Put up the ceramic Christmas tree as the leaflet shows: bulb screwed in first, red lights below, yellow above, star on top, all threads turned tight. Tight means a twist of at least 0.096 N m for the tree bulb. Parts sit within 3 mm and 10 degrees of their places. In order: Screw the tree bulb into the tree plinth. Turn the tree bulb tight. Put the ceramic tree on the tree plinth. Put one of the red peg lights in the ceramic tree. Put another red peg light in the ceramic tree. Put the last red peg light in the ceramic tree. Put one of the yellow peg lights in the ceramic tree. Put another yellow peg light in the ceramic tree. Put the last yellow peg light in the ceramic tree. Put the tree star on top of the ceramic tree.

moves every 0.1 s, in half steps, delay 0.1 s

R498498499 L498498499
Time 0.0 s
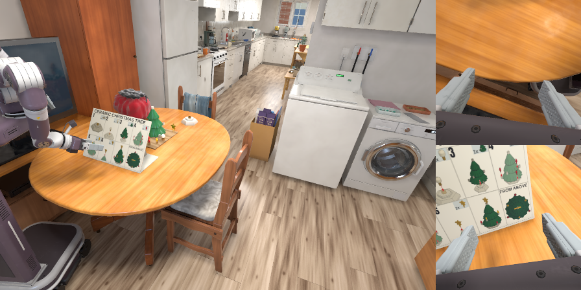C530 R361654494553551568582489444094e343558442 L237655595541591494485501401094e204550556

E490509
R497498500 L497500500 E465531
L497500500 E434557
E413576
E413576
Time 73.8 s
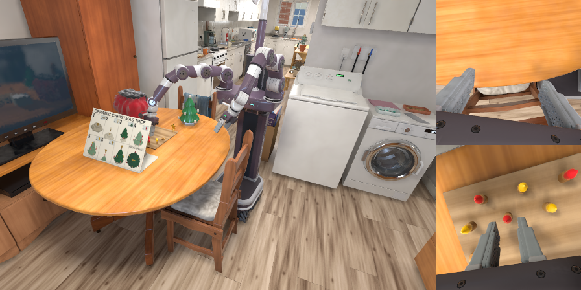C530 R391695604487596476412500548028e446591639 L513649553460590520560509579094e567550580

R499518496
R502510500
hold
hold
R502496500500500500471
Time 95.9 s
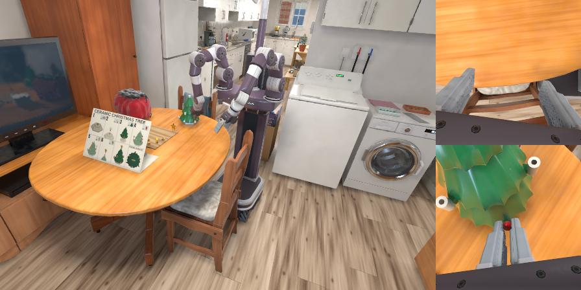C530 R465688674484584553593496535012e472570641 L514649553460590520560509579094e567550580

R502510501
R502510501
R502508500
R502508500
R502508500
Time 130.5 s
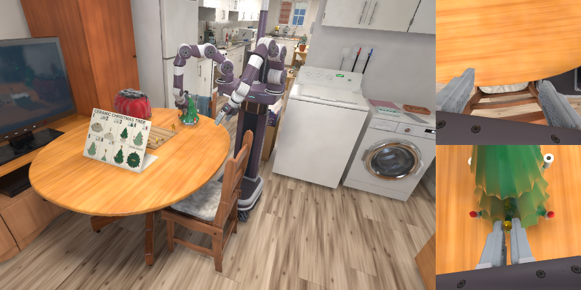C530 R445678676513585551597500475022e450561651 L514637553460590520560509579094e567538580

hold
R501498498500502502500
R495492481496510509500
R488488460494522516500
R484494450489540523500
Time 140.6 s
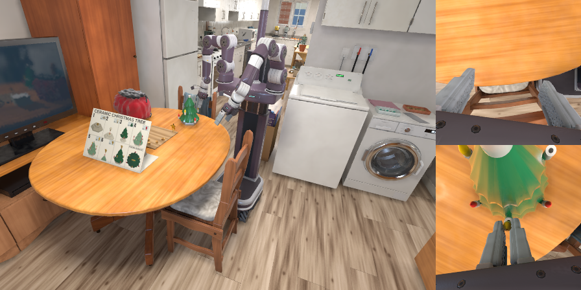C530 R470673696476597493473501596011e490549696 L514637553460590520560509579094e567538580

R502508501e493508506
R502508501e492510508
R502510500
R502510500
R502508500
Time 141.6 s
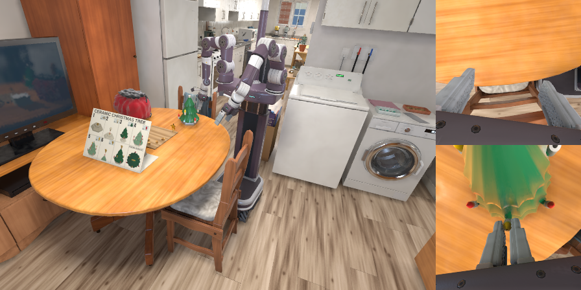C530 R470677696475597493473500596011e489552697 L514638553460590520560509579094e567539580

R502498501
hold
R502498501500500500510
R502498501500500500508
hold
R514482497
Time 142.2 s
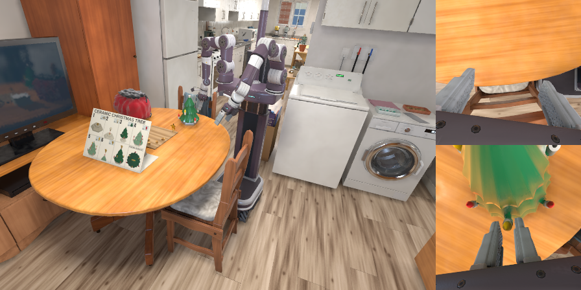C530 R470677696476597493473500596019e489552698 L514637553460590520560509579094e567539580

R524462490499502502500e515464501 Le500502500
R515442470
R495432446497500505509
R469442423493496506500
R448458412489492505500
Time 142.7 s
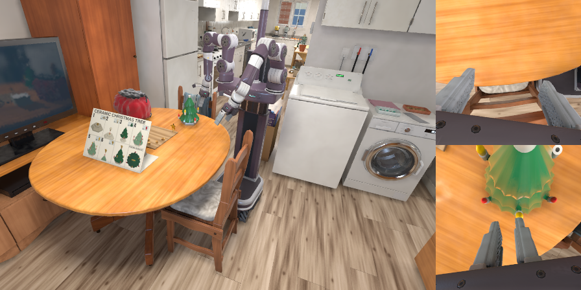C530 R472666690474596492474501597029e491542692 L514637553460590520560509579094e567539580

R431482412486488503500
R424500413484486504500
R420514416484484504500
R419520421484482502500
R416524424486482501500
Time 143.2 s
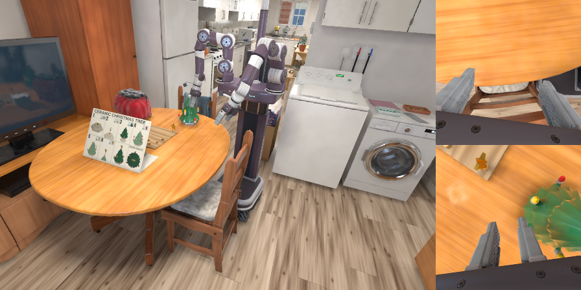C530 R454662667472594480464509593028e478539678 L513637553460590520560509579094e567539580

R414526426488482501500
R413528428490482502500
R412528435492482502500
R409528440494484501500
R408526442498484500500
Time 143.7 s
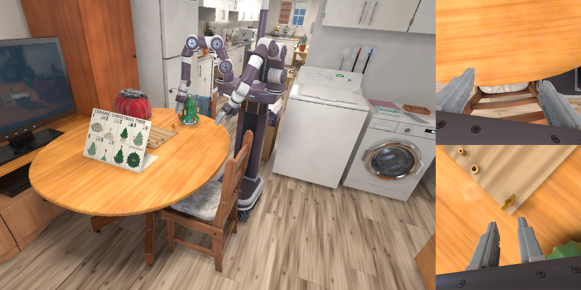C530 R431670648477592468450517585028e459549668 L513638553460590520560509579094e567539580

R405526440500484502500
R404524441501484506500
R402524441502484510500
R402522441503486514500
R403522439502488518500
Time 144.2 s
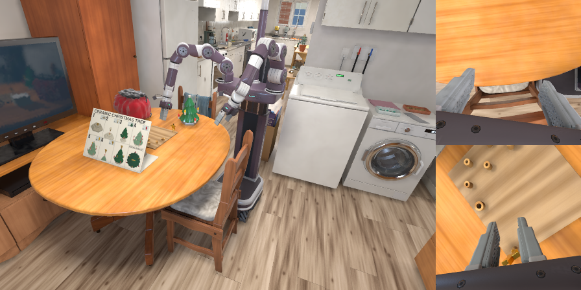C530 R406678632481592466437515576028e446561658 L513638553460590520560509579094e567539580

R403524439503488520500
R412526443503490520500
R424528448502492518500
R446528462501496514500
R465526473500498510500
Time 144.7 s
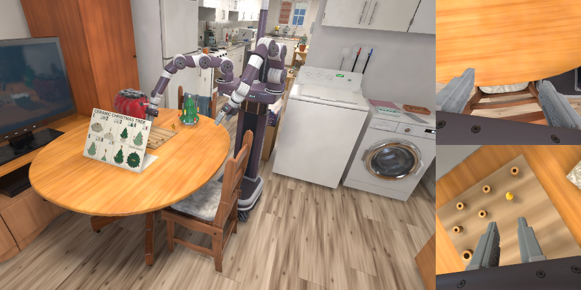C530 R383685617472590466429504570028e442579649 L513638553460590520560509579094e567538580

R482516486
hold
R501498498
hold
hold
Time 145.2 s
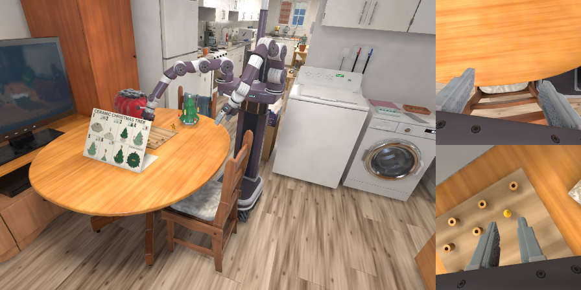C530 R379689614468589466428501569028e442587648 L513637553460590520560509579094e567538580

hold
R496510493
R488524486
R488532484500500502500
R488530486
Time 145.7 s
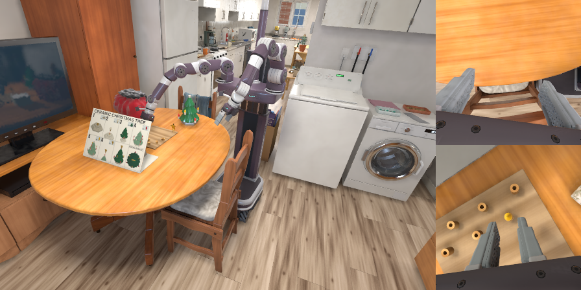C530 R377692612468588466428501569028e443592647 L514637553460590520560509579094e567539580

R494526491
R497520497
R500512500
hold
hold
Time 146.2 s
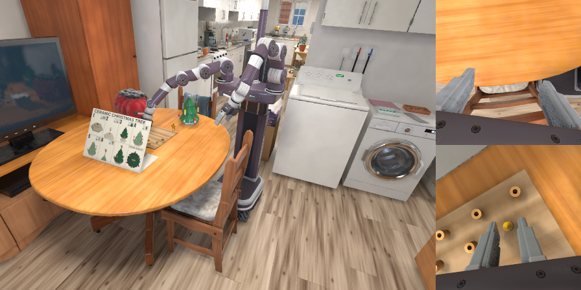C530 R375699610468588466428500569028e446604647 L513637553460590520560509579094e567538580

R504496501500500500471
hold
hold
hold
R502494501
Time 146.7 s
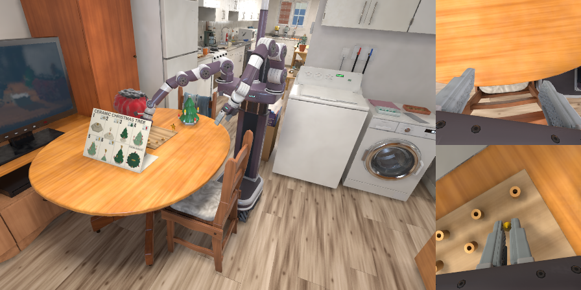C530 R375699610468588466428500569011e446605647 L513638553460590520560509579094e567539580

R502482501
R502468501
R504458501
R504456501
R504462501
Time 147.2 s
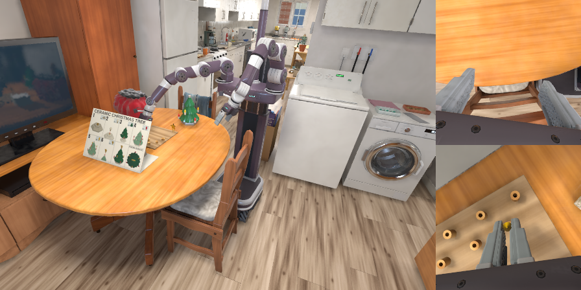C530 R375693610467588466428500569011e444598646 L513638553460590520560509579094e567539580

R504470501
hold
hold
R502496501
hold
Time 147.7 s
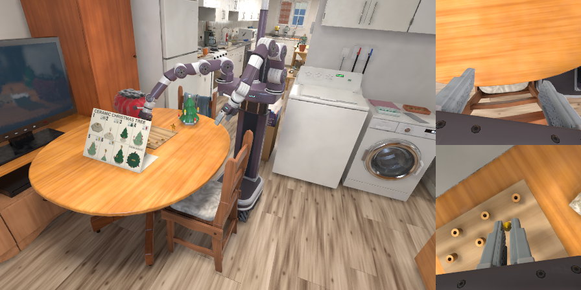C530 R375688610468588466428500569011e443591646 L513638553460590520560509579094e567539580

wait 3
R504496501
hold
hold
R504498501
hold
R506492515
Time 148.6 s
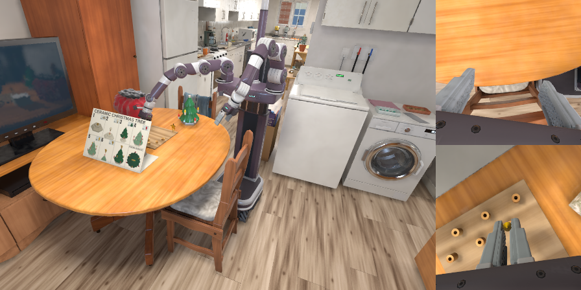C530 R375688610468588466428500569011e443591646 L513637553460590520560509579094e567539580

R509484537500498500500
R515478564500494500500
R523476587500490500500
R533474601500488500500
R540474606500484498500
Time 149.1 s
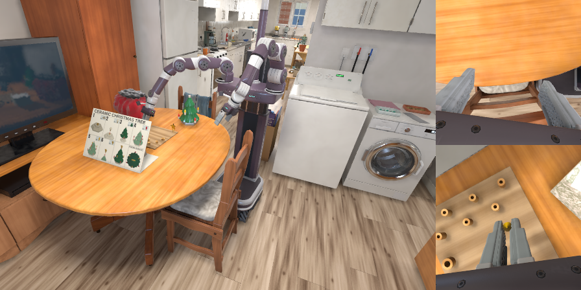C530 R378684624469588465425499566011e441582653 L513638553460590520560509579094e567538580

R548476604500480498500
R555478600500476498500
R563478598500472498500
R570480594500470498500
R575482591501470498500
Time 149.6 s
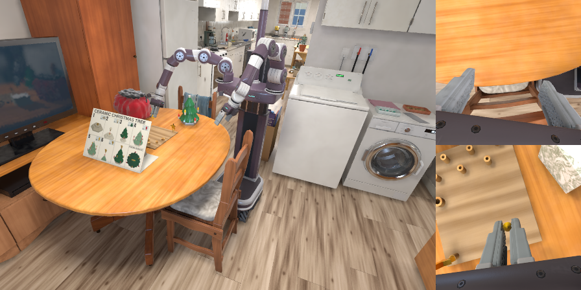C530 R390679652476588459413499549011e441570672 L513638553460590520560509579094e567539580

R577486588501472498500
R579488588500472498500
R579488588500474498500
R579486590500478498500
R577486590501480498500
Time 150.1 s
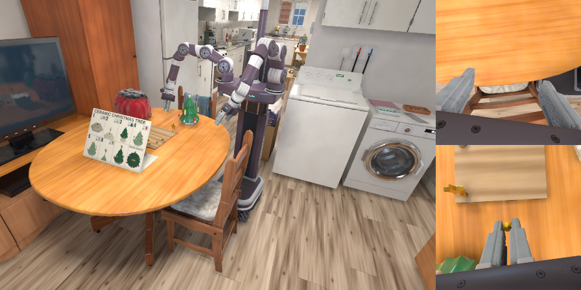C530 R410675675487588455404499527011e446563691 L513637553460590520560509579094e567539580

R575484591502480500500
R571482590500480500500
R571482590500482498500
R571482592501484498500
R570484586501484498500
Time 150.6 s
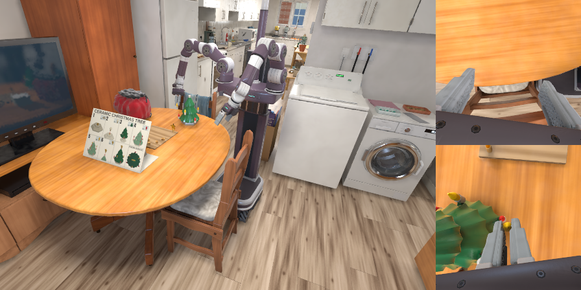C530 R428671699494588454401499511011e456558709 L513637553460590520560509579094e567539580

R567486574501484498500
R556494552501486498500
R541504523501490498500
R524508507500494500500
hold
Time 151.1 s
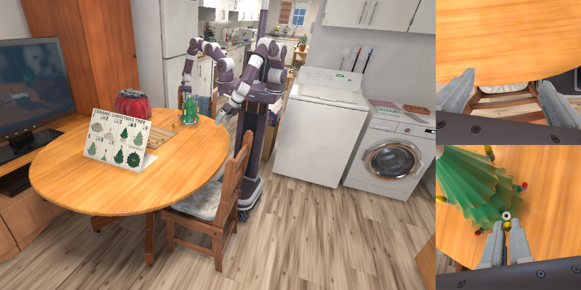C530 R442670713499589454400499500011e464556720 L514637553460590520560509579094e567539580

hold
R502498500
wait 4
R502500500
hold
hold
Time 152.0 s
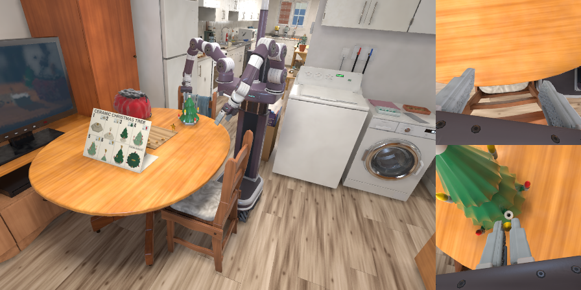C530 R442671713499589454400499499011e465557721 L514637553460590520560509579094e567539580

hold
R501498498
R500498492502500500500
R502498489
R502498489
R502498489
R502500489500500498500
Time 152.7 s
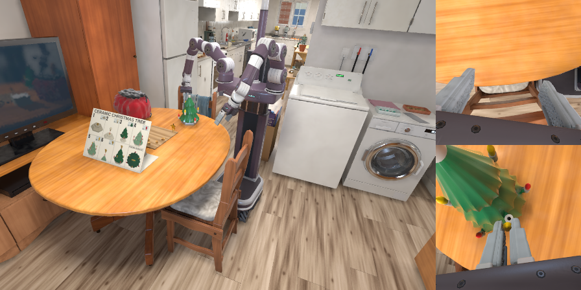C530 R442671711500589455400499499011e464556719 L514637553460590520560509579094e567539580

R502500489
R502502489
R500504492
R501506496
R501508498
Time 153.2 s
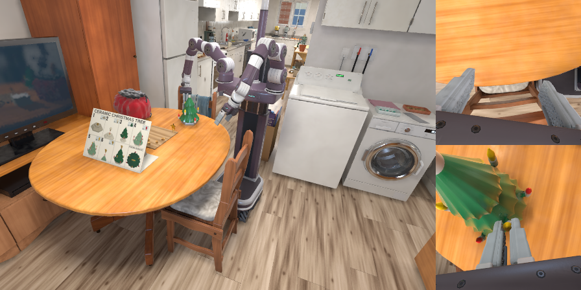C530 R442672709501589455400500499011e463557718 L514637553460590520560509579094e567539580

R504510499
R502510501
R502508501
R502508500
R502510500
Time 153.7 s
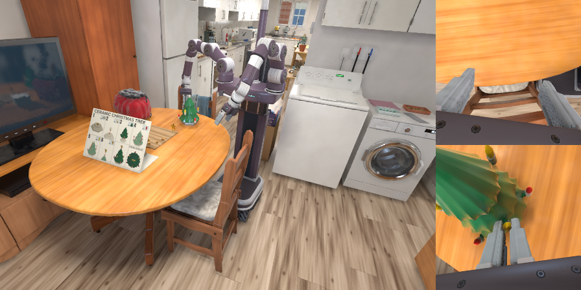C530 R442675709501589454400500499011e462559718 L514637553460590520560509579094e567539580

R502510500
R502508500
R502506500
hold
R502498500
